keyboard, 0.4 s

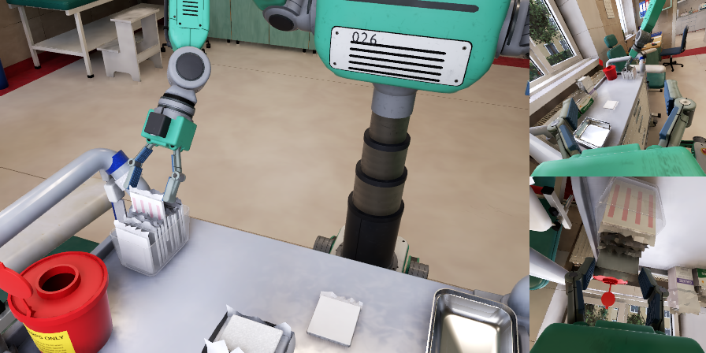R -196 454 639, -29 75 -59, 90 1 -44, 68. L 425 286 625, -100 7 -7, -6 7 100, 116. Base. Camera 1443, 0 55 83, 100 0 0

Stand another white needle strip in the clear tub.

R> f22 x10
